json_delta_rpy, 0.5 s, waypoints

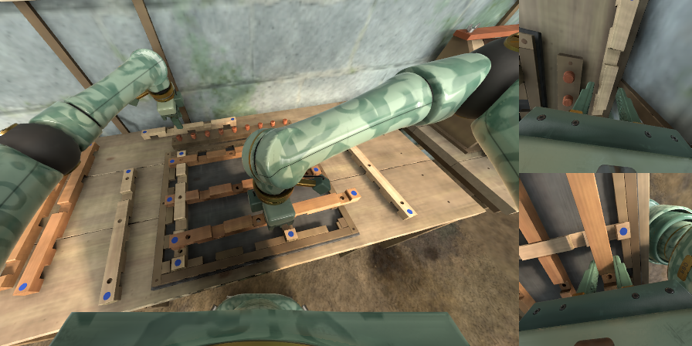R 340 -26 65, 0 -2 -100, -97 -25 0, 28. L 709 295 54, 26 7 -96, 94 23 26, 40. Base. Head 0 54. Camera 182 1 453, 59 0 -81, 0 -100 0

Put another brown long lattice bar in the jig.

{"right": {"position": {"x": -20.9, "y": 30.2, "z": -12.0}, "rotation": {"roll": 0.3, "pitch": 0.2, "yaw": -1.4}, "grip": 0.00}, "left": {"position": {"x": 4.5, "y": 3.7, "z": -6.9}, "rotation": {"roll": -0.1, "pitch": -0.6, "yaw": 0.0}}, "base": {"forward": 0.0, "left": 0.1, "turn_left": 0.0}, "head": {"pan": -0.1, "tilt": 0.1}}
